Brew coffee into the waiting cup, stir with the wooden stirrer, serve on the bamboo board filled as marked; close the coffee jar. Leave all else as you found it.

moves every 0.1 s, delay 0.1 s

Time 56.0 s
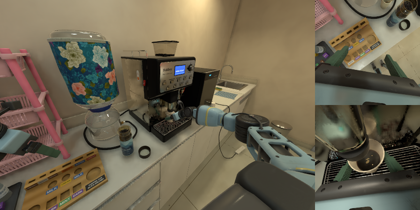C527 R527622431448558563577500564081e590570331 L407576311506590543599500486100e365551225 E474527

R500500500500500500497
hold
R500500500500500500497
hold
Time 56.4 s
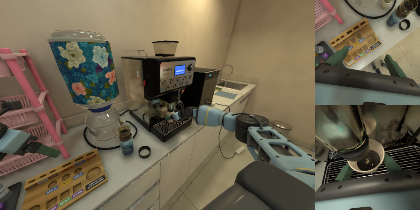C527 R527622431448558563577500564073e590570331 L407576311506590543599500486100e365551225 E474527

R500500500500500500497
hold
R500500500500500500497
hold
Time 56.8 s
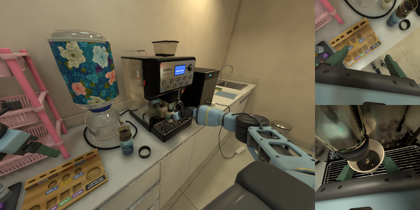C527 R527622431448558563577500564068e590570331 L407576311506590543599500486100e365551225 E474527

R500500500500500500497
hold
hold
hold
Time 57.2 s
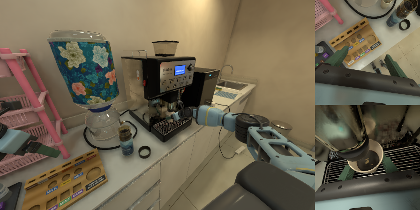C527 R527622431448558563577500564066e590570331 L407576311506590543599500486100e365551225 E474527

R500499500500500500497
R500499500500500500496
R500497500500500500508
R501495499
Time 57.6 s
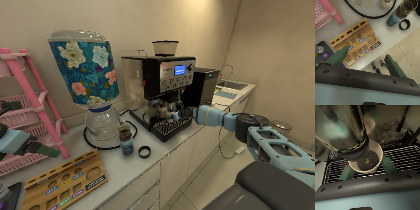C527 R527622431448558563577500564063e590570331 L407576311506590543599500486100e365551225 E474527

R508495492501500500508
R518498480e527488488
R522496470
R516489464
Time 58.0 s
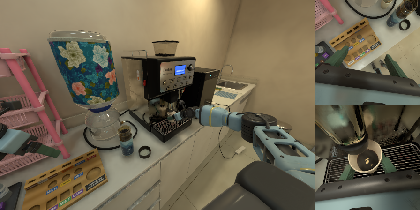C527 R532620425448557563577499564062e600565326 L406576311506590543599500486100e365551225 E474527

R506485463
R498478464499500500508
R492477463
R489478463
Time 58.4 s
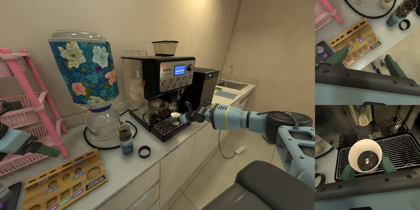C527 R533611407448558563577500563061e612560318 L406577311506590543599500486100e365551225 E474527

R484484463
R478491464
R473499466
R471504468500499500508
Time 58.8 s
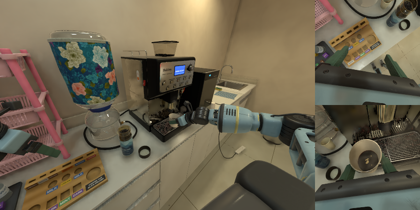C527 R524607391448558563577500563061e615561315 L406577311506590543599500486100e365551225 E474527

R469509470
R468511472e485505513
R467514473
R466515475
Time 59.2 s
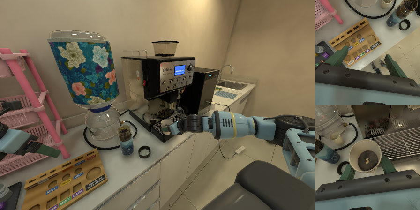C527 R512611379448558563577500564060e609564320 L407577311506590543599500486100e365551225 E474527

R466516475
R467516475
R468517476
R467516476e469515514
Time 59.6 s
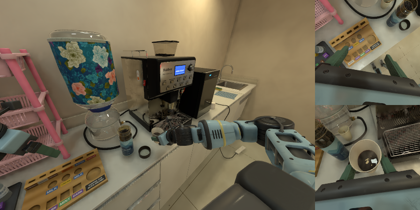C527 R495619367448558563577500564060e598571326 L407576311506590543599500486100e365551225 E474527

R466516475e467515513
R467516475e465518511
R467517475e465520509
R467517475e463520507
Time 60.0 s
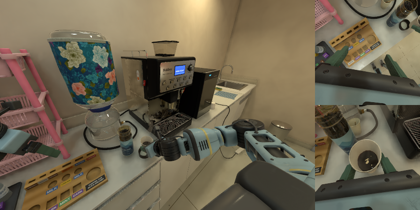C527 R482626358448558563577500564060e583579331 L407577311506590543599500486100e365551225 E474527

R467516476e462519504
R467516476e462519501
R471514478e466517499
R478511483e473513498
